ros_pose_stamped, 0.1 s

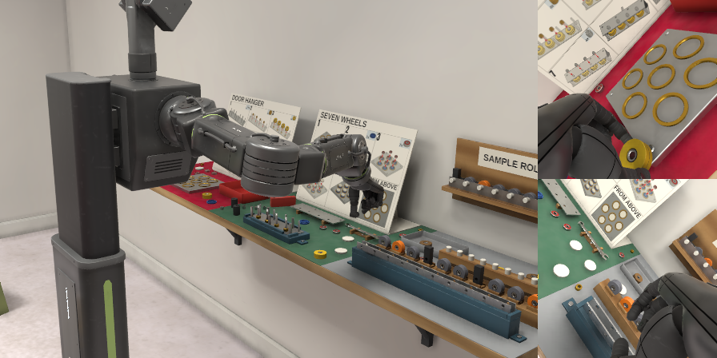R 402 -378 154, 0 -1 -100, 96 29 0, 12, tips 14 22 91, 14 57 92, 5 36 62, -9 34 55, -18 33 50. L 431 629 33, -1 0 -100, -99 13 1, 17, tips 12 -18 105, 12 -58 105, 5 -37 54, -8 -34 49, -18 -34 45. Base. Camera -625 -1411 640, 57 78 -27, 81 -59 1
right_pose: {position: {x: 0.4018, y: -0.3775, z: 0.1545}, orientation: {x: 0.594, y: 0.804, z: -0.002, w: 0.002}}
right_gripper: {position: 0.0120}
right_thumb: {thumb_x: 0.0144, thumb_y: 0.0220, thumb_z: 0.0906}
right_index: {index_x: 0.0143, index_y: 0.0568, index_z: 0.0917}
right_middle: {middle_x: 0.0052, middle_y: 0.0363, middle_z: 0.0622}
right_ring: {ring_x: -0.0087, ring_y: 0.0340, ring_z: 0.0551}
right_little: {little_x: -0.0183, little_y: 0.0327, little_z: 0.0503}
left_pose: {position: {x: 0.4308, y: 0.6290, z: 0.0331}, orientation: {x: 0.659, y: -0.752, z: -0.003, w: 0.001}}
left_gripper: {position: 0.0168}
left_thumb: {thumb_x: 0.0125, thumb_y: -0.0180, thumb_z: 0.1048}
left_index: {index_x: 0.0121, index_y: -0.0580, index_z: 0.1054}
left_middle: {middle_x: 0.0052, middle_y: -0.0368, middle_z: 0.0543}
left_ring: {ring_x: -0.0081, ring_y: -0.0335, ring_z: 0.0489}
left_little: {little_x: -0.0180, little_y: -0.0338, little_z: 0.0445}
base: {forward: 0.0000, left: 0.0000, turn_left: 0.000}

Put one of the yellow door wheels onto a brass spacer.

right_pose: {position: {x: 0.4022, y: -0.3777, z: 0.1544}, orientation: {x: 0.594, y: 0.804, z: -0.002, w: 0.003}}
right_gripper: {position: 0.0125}
right_index: {index_x: 0.0143, index_y: 0.0559, index_z: 0.0916}
right_middle: {middle_x: 0.0052, middle_y: 0.0365, middle_z: 0.0618}
right_ring: {ring_x: -0.0087, ring_y: 0.0340, ring_z: 0.0550}
right_little: {little_x: -0.0181, little_y: 0.0326, little_z: 0.0503}
left_pose: {position: {x: 0.4322, y: 0.5633, z: 0.0416}, orientation: {x: 0.631, y: -0.776, z: 0.001, w: 0.000}}
left_gripper: {position: 0.0018}
left_thumb: {thumb_x: 0.0127, thumb_y: -0.0290, thumb_z: 0.1028}
left_index: {index_x: 0.0135, index_y: -0.0474, index_z: 0.1028}
left_middle: {middle_x: 0.0052, middle_y: -0.0377, middle_z: 0.0527}
left_ring: {ring_x: -0.0081, ring_y: -0.0345, ring_z: 0.0482}
left_little: {little_x: -0.0180, little_y: -0.0347, little_z: 0.0427}
base: {forward: 0.0000, left: 0.0001, turn_left: 0.000}
